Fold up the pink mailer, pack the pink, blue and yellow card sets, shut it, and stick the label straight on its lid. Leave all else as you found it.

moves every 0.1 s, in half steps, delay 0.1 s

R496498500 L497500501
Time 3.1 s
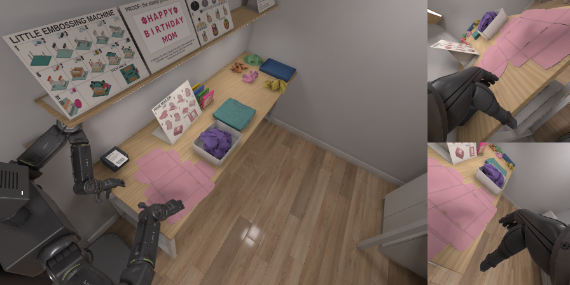C550 R477734336500600500562500578081t513490603i518589604m503590605r489590602l476588586e464662247 L396766370500600500438500422081t513510603i518411604m503411605r489410602l476412586e355680408

E491498
E469494
R498498499 E437488
L496498498 E404481
E377476
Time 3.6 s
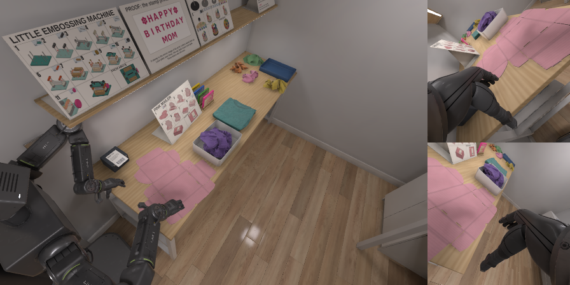C550 R477734336500600500562500578081t513490603i518589604m503590605r489590602l476588586e464662247 L396767370500600500438500422081t513510603i518411604m503411605r489410602l476412586e355680408

E361473
E358472
E367474
E389478
E421484
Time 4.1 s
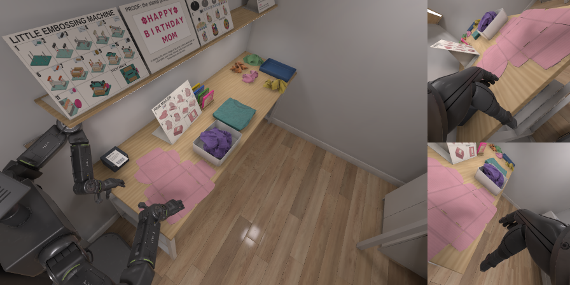C550 R477734336500600500562500578081t513490603i518589604m503590605r489590602l476588586e464662247 L396766370500600500438500422081t513510603i518411604m503411605r489410602l476412586e355680408

hold
hold
hold
hold
hold
hold
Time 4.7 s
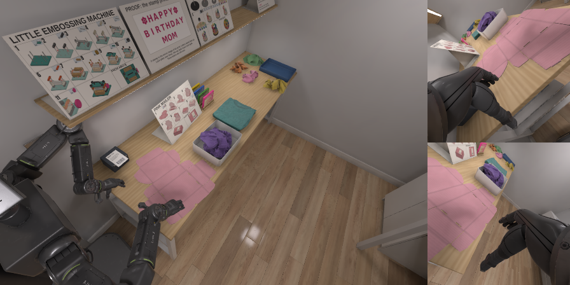C550 R477734336500600500562500578081t513490603i518589604m503590605r489590602l476588586e464662247 L396766370500600500438500422081t513510603i518411604m503411605r489410602l476412586e355680408

hold
E504501
E520503
E547507
E578512
E609517
E633520
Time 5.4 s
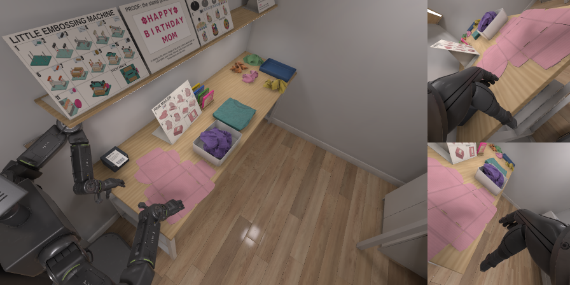C550 R477734336500600500562500578081t513490603i518589604m503590605r489590602l476588586e464662247 L396766370500600500438500422081t513510603i518411604m503411605r489410602l476412586e355680408

E650523
E657524
E655524
E644522
E623519
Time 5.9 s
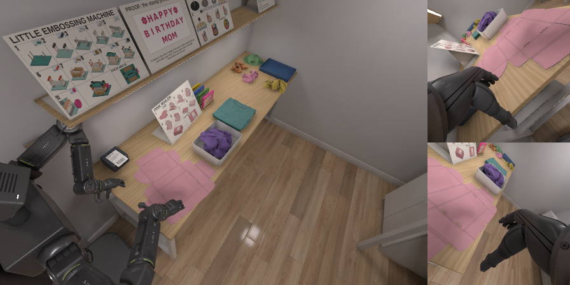C550 R477734336500600500562500578081t513490603i518589604m503590605r489590602l476588586e464662247 L396766370500600500438500422081t513510603i518411604m503411605r489410602l476412586e355680408

E596514
E562509
hold
hold
hold
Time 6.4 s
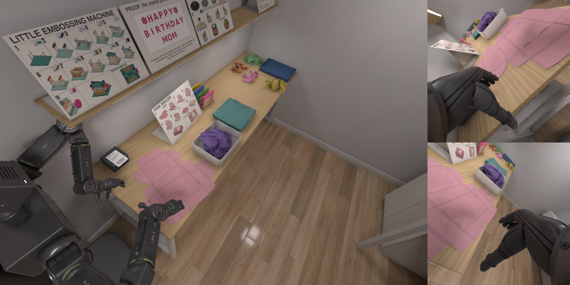C550 R477734336500600500562500578081t513490603i518589604m503590605r489590602l476588586e464662247 L396766370500600500438500422081t513510603i518411604m503411605r489410602l476412586e355680408

hold
hold
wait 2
B500498501
B499494504
B497488508
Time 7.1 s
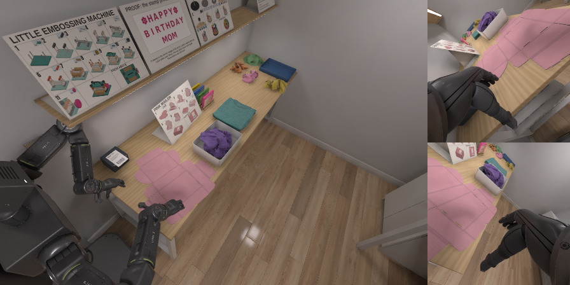C550 R477734336500600500562500578081t513490603i518589604m503590605r489590602l476588586e464662247 L396766370500600500438500422081t513510603i518411604m503411605r489410602l476412586e355680408

B496482513
B495475517
B495469521
B494464524
L502500499 B493459528
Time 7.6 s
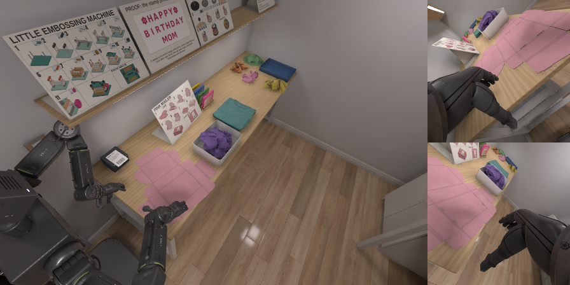C550 R483734334500600500557500582081t513490603i518589604m503590605r489590602l476588586e474662245 L400766363500600500443500418081t513510603i518411604m503411605r489410602l476412586e357680399

B492454532
B491450535
B490446537
B490442539
B490439541
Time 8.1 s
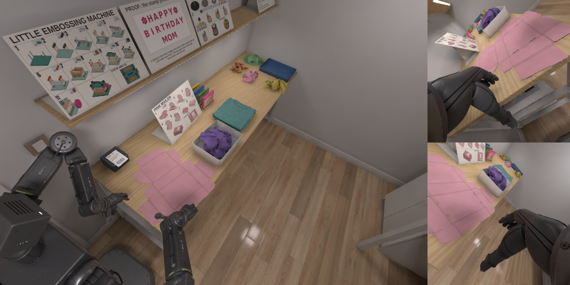C550 R495734330500600500547500589081t513490603i518589604m503590605r489590602l476588586e497662241 L410766349500600500453500412081t513510603i518411604m503411605r489410602l476412586e361680380

B490437543
B489435544
B489434545
B489433546
B489433546
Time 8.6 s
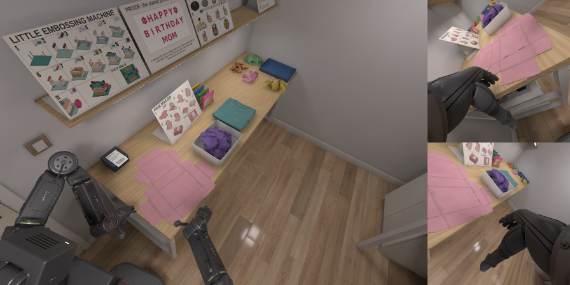C550 R513734328500600500531500595081t513490603i518589604m503590605r489590602l476588586e528662240 L425766332500600500469500405081t513510603i518411604m503411605r489410602l476412586e372680356

B489433545
B489435545
B490436544
B490438542
B490441540
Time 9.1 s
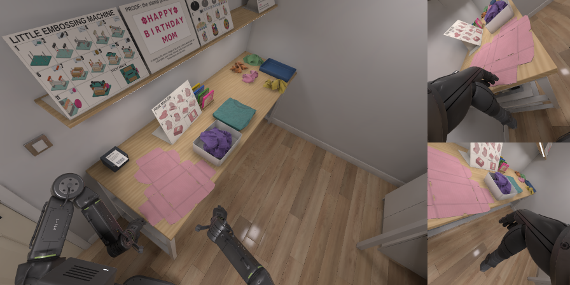C550 R530734329500600500515500599081t513490603i518589604m503590605r489590602l476588586e560662245 L443766318500600500485500401081t513510603i518411604m503411605r489410602l476412586e387680332

B491445538
B491449535
B492453532
B492457529
B493462526
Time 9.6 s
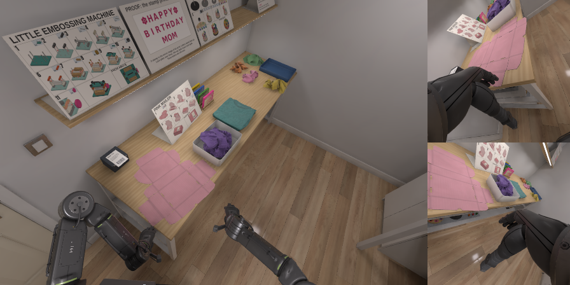C550 R544734332500600500501500600081t513490603i518589604m503590605r489590602l476588586e585662253 L459766309500600500498500400081t513510603i518411604m503411605r489410602l476412586e401680315

B494468522
B495474518
B496480514
B497485510
B499491506
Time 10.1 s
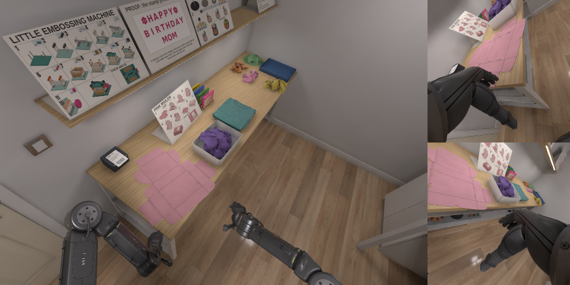C550 R550734334500600500495500600081t513490603i518589604m503590605r489590602l476588586e599662259 L467766306500600500505500400081t513510603i518411604m503411605r489410602l476412586e411680307

hold
B501495505
B503488511
B506480518
B509474524
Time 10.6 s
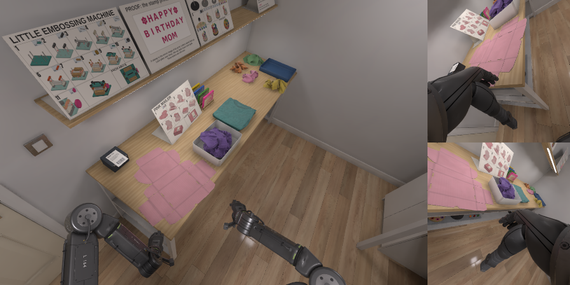C550 R551734337500600500491500600081t513490603i518589604m503590605r489590602l476588586e603662263 L469766306500600500509500400081t513510603i518411604m503411605r489410602l476412586e413680305

B511467530
B513461536
B515455541
B517450546
B519446550
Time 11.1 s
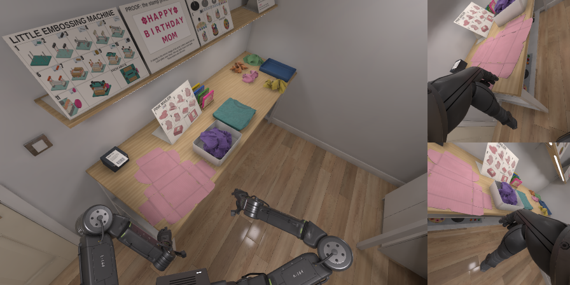C550 R556734353500600500479500598081t513490603i518589604m503590605r489590602l476588586e615662284 L478766312500600500521500402081t513510603i518411604m503411605r489410602l476412586e422680304

B520443553
B521440555
B522438557
B522437559
B522436560
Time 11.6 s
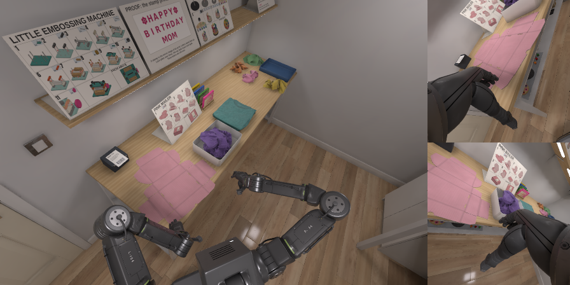C550 R558734377500600500461500592081t513490603i518589604m503590605r489590602l476588586e629662323 L489766322500600500539500408081t513510603i518411604m503411605r489410602l476412586e436680304

B523437559
B522438557
B521440555
B520443553
B519447550
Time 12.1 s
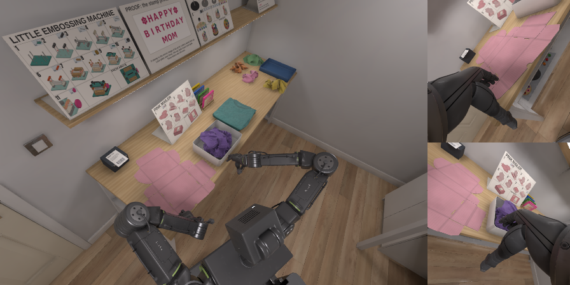C550 R554734407500600500440500580081t513490603i518589604m503590605r489590602l476588586e636662368 L500766338500600500560500420081t513510603i518411604m503411605r489410602l476412586e451680307

B517451545
B515455540
B513461536
B510468530
B508474524
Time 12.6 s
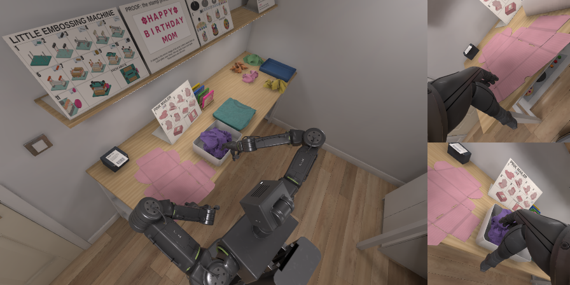C550 R547734425500600500429500571081t513490603i518589604m503590605r489590602l476588586e634662401 L504766348500600500571500429081t513510603i518411604m503411605r489410602l476412586e462680311

B506481518
B504488511
hold
hold
R500498494
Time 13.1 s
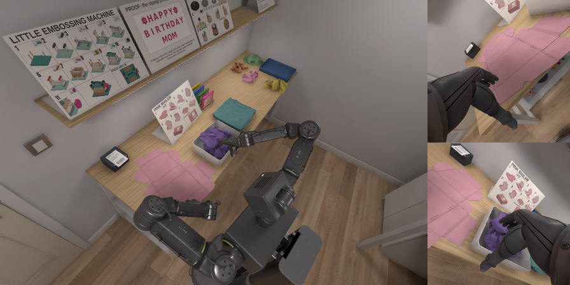C550 R544734432500600500425500567081t513490603i518589604m503590605r489590602l476588586e632662413 L506767353500600500575500433081t513510603i518411604m503411605r489410602l476412586e466680313

hold
hold
hold
hold
hold
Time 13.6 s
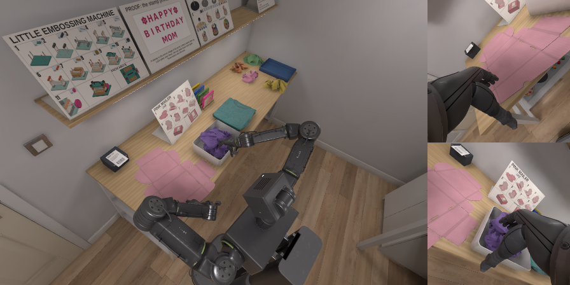C550 R544734431500600500425500567081t513490603i518589604m503590605r489590602l476588586e632662413 L506767352500600500575500433081t513510603i518411604m503411605r489410602l476412586e466680313

hold
Lm500501500
Li498500500m500513500r500507501l500501501
Li497500500m500540488r500532497l501517506
Li496500500m501546471r501553476l505543499
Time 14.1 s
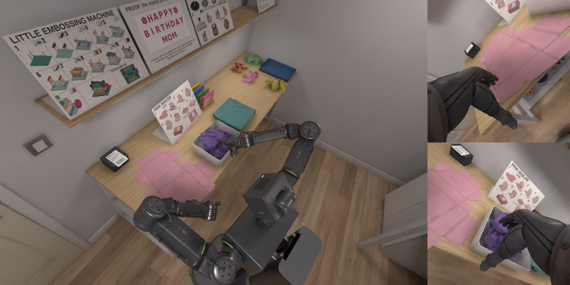C550 R544734431500600500425500567081t513490603i518589604m503590605r489590602l476588586e632662413 L506766352500600500575500433081t513510603i517411604m503420605r489415603l476414587e466680313

Li497500500m502534461r502545460l506552476
Lm502514470r501521460l504534460
hold
Lr500500494l500499485
Lr500500498
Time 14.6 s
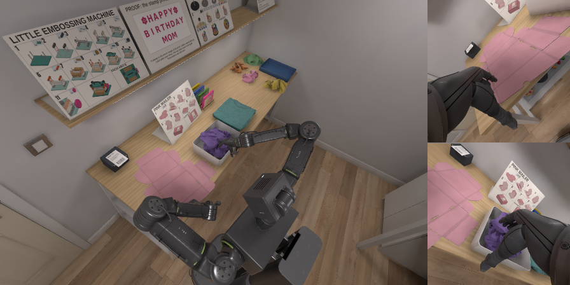C550 R544734431500600500425500567081t513490603i518589604m503590605r489590602l476588586e632662413 L506766352500600500575500433061t513511603i513411604m505463563r491466558l482468553e466680313

Rm500499500 Lr500500498
Ri498500500m500487500r500493501l500499501
Ri497500500m500460488r500468497l501483506
Ri496500500m501454471r501447475l505457499
Ri497500500m502466461r502456458l506448476
Rm502486470r501479463l504466460
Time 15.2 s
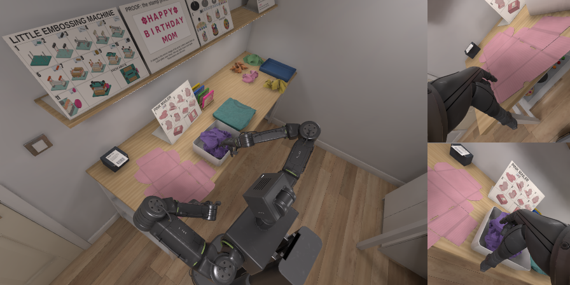C550 R544734431500600500425500567068t513490603i515589604m504551593r490555597l478567592e632662413 L506766352500600500575500433061t513511603i513411604m506463563r491466556l482467551e466680313

Rr500497480
Rr500500492l500501485
Rr501500496
Rr501500498
Rr500500498 L499498501497502500500e495504494
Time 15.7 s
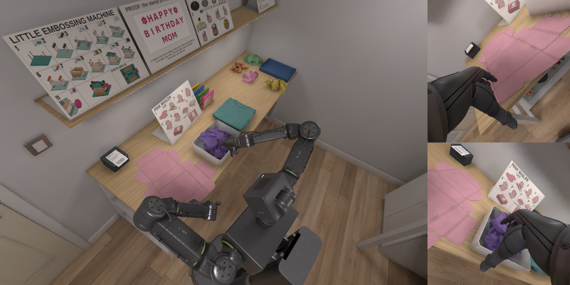C550 R544734431500600500425500567061t513489603i513589604m506537563r491534557l482533551e632662413 L506766352500600500575500433061t513511603i513411604m506463563r491466556l482467551e466680313

Rr500500499 L498496507494506500500e489510488
Rl500500499 L496494517490510498500e481518479
L493492522486514496500e477528472
L487486530482518492500e472536460
L478480533479524489500e469542450
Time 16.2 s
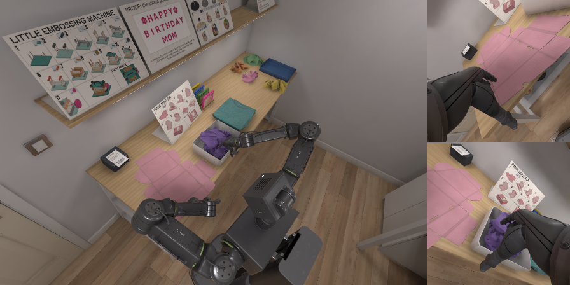C550 R544734431500600500425500567061t513489603i513589604m506537563r492534556l482533550e632662413 L505766355501600494571495430061t513511603i513411604m506463563r491466556l482467551e463683311

L468472536481528485500e467546439
L454464536483534483500e466554432
L439458533487538479500e469558423
L419450527493542477500e472558412
L403446517501544477500e478558407
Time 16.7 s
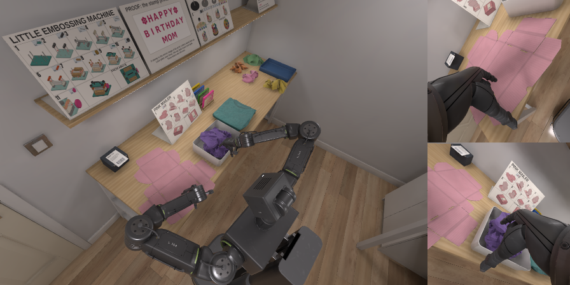C550 R544734431500600500425500567061t513489603i513589604m506537563r492534556l482533550e632661413 L498759363508597478553477418061t513511603i513411604m506463563r491466556l482467551e456693298

L385442506508544479500e484552404
L373440493517544482500e491550403
L364440480525542489500e497542404
L360442467530538495500e502534404
L365446457532532503500e508530413
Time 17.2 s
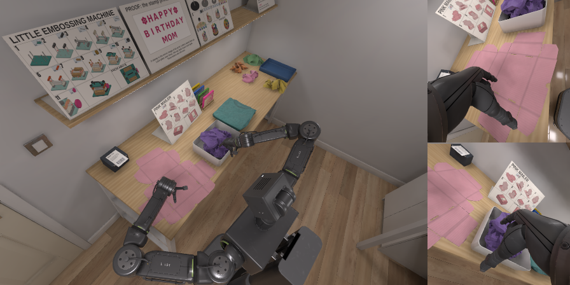C550 R544734431500600500425500567061t513489603i513589604m506537563r492534556l482533550e632662413 L474747364516597480520477405061t513511603i513411604m506463563r491466556l482467551e453704277

L374448452534528508500e510520424
L388454450529522512500e511514437
L406462452525516513500e510508448
L429470459521512511500e509506459
L452478470514508509500e507504472
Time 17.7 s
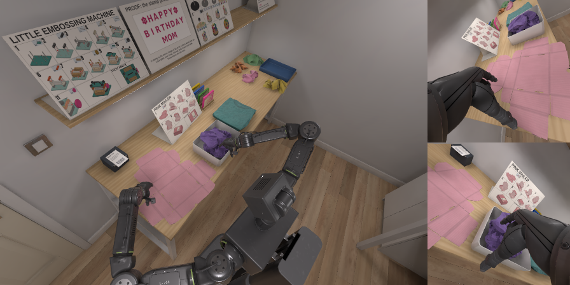C550 R544734431500600500425500567061t513489603i513589604m506537563r492534556l482533550e632662413 L447736355510599500501500400061t513511603i513411604m506463563r491466556l482467551e455708261

L474488483508504506500
L491494492
hold
hold
hold
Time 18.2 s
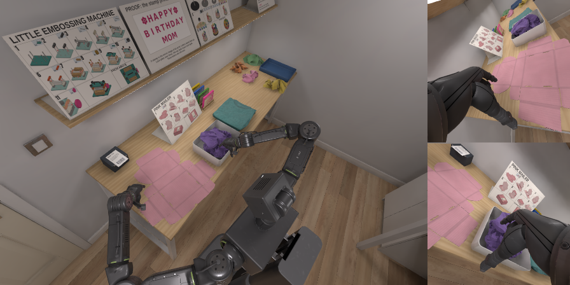C550 R544734431500600500425500567061t513489603i513589604m506537563r492534556l482533550e632662413 L440734352506600507497507400061t513511603i513411604m506463563r491466556l482467551e456709257

hold
L504498499
hold
hold
L503498497
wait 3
R503498500
R508496509501502501500
R519490524503506503500
R530486540505508506500e540532497
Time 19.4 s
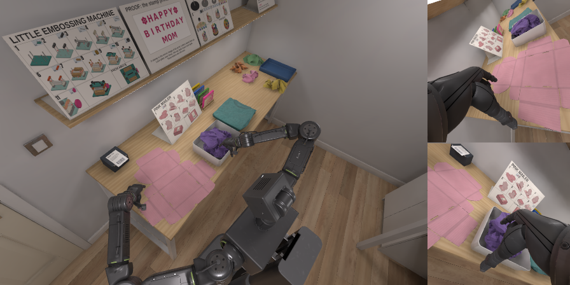C550 R544734431500600500425500567061t513489603i513589604m506537563r492534556l482533550e633662413 L440734352506600506497507400061t513511603i513411604m506463563r491466556l482467551e456709257

R540482553507510507500e555552496
R548486562507510510500e561570496
R547494565507510510500e561586499
R539506559504506510500e551604506
R523518549502500509500e536618513
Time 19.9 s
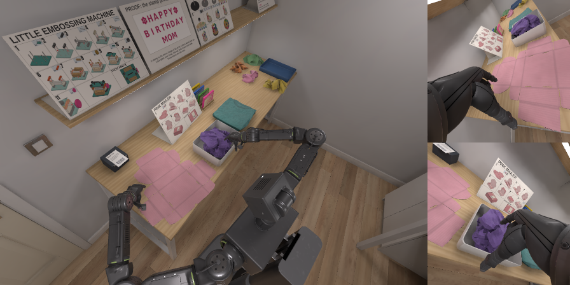C550 R552731443494600504431493572061t513489603i513589604m506537563r492534556l482533550e644673412 L440734352506600507497507400061t513511603i513411604m506463563r491466556l482467551e456709257

R499528535501492507500e513630523
R471532521500482506500e484632536
R439532504501472501500e456628544 Le499502501
R413524490504464499500e428610551
R394512474512458495500e412586552
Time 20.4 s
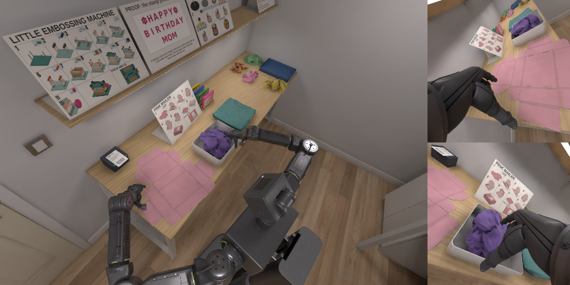C550 R552736451488599503427489568061t513489603i513589604m506537563r492534556l482533550e647700417 L440734352506600506497507400061t513511603i513411604m506463563r491466556l482467551e456709257

R384498464516456494500e395558551
R388486458522454491500e393536545
R398478458523458490500e397516538
R413476460523462490500e409500530
R431476465520470493500e428494522
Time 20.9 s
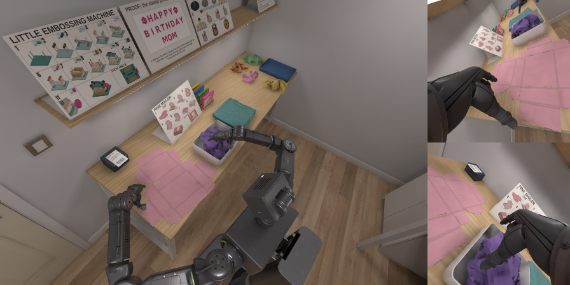C550 R527737445491599511408488537061t513489603i513589604m506537563r492534556l482533550e625713427 L440734352506600506497507400061t513511603i513411604m506463563r491466556l482467551e456709257

R452480473516478494500e445492514
R473486484510486496500e467494508
Re483492505
hold
hold
